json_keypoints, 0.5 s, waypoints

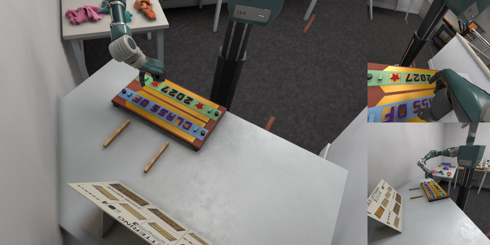R 339 -314 135, 0 0 -100, -56 83 0, 47, tips 15 4 124, 15 89 125, 6 44 74, -10 40 66, -21 40 59. Base. Camera 1084 -85 886, -60 -7 -79, -20 98 6
{"arm": {"points": [339.2, -313.9, 255.2, 358.2, -341.9, 135.3, 320.5, -286.6, 135.1], "thumb": [14.8, 4.3, 124.3], "index": [15.1, 88.8, 125.1], "middle": [6.3, 43.8, 74.1], "ring": [-9.9, 39.9, 65.6], "little": [-21.1, 39.6, 59.1]}, "base": [0.0, 0.0, 0.000]}

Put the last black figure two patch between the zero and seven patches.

{"arm": {"points": [342.6, -316.9, 253.9, 361.5, -344.7, 134.0, 323.8, -289.4, 133.9], "thumb": [14.8, 4.4, 124.3], "index": [15.2, 89.0, 125.1], "middle": [6.3, 43.8, 74.2], "ring": [-9.9, 40.7, 64.9], "little": [-21.5, 39.6, 58.4]}}
